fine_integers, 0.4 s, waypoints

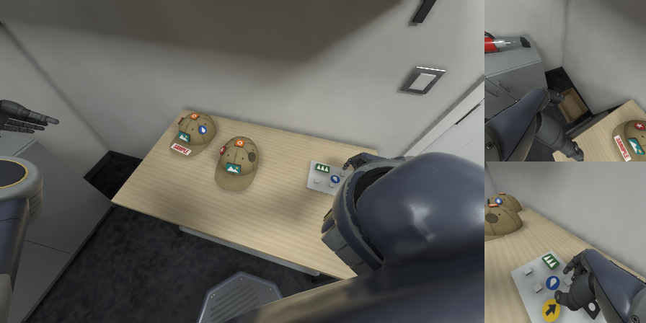R 272 -607 65, 16 49 -85, 96 -29 2, 22, tips 15 21 124, 15 73 126, 6 43 74, -10 40 66, -21 39 60. L 758 268 316, 7 -64 -77, -79 -51 35, 96, tips 15 12 123, 21 -106 124, 4 -106 125, -13 -107 122, -28 -104 102. Base. Head -28 53. Camera 100 -37 696, 53 -28 -80, -47 -88 0
27164,-60727,6549,-22125,-16491,-6347,2235,1481,2074,12429,1540,7289,12574,626,4329,7408,-968,4024,6583,-2148,3943,5970,75836,26783,31551,22685,-10714,4709,9600,1503,1200,12308,2110,-10566,12423,396,-10619,12530,-1255,-10690,12154,-2814,-10437,10222,0,0,0,-4873,9216

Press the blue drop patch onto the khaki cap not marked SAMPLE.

27717,-59967,5667,-22137,-16483,-6339,1895,1481,2474,12429,1440,6889,12574,623,4332,7421,-974,4028,6571,-2130,3943,5976,75833,26820,31545,22684,-10712,4710,9600,1501,1195,12310,2112,-10562,12425,396,-10616,12531,-1257,-10691,12154,-2816,-10435,10223,8,6,3,-4848,9190
